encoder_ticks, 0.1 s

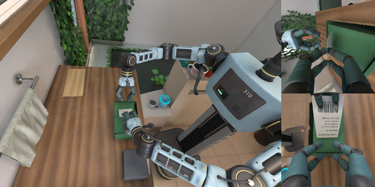R joints 52 49 -47 85 86 -84 36, 542 -233 127, 8 43 -90, 98 -19 0, 23, tips 18 -20 132, 19 19 131, -19 19 131, -19 -19 131. L joints 77 16 -96 62 -37 39 98, 565 -110 142, 5 -87 -49, 9 49 -87, 0, tips 19 4 131, 19 -9 131, -19 -7 131, -19 6 130. Torso joints 727. Base. Camera 707 202 743, -33 -56 -76, -94 30 18
2638,2607,1514,3015,3026,1096,2456,23,18,-20,132,19,19,131,-19,19,131,-19,-19,131,2920,2228,959,2758,1629,2486,3160,0,19,4,131,19,-9,131,-19,-7,131,-19,6,130,727,0,0,2048

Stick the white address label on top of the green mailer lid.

2638,2606,1513,3016,3025,1097,2457,23,18,-20,132,19,20,131,-19,20,131,-19,-19,131,2900,2221,962,2742,1630,2486,3139,0,19,-1,129,19,-1,128,-19,1,128,-19,0,127,727,0,0,2048
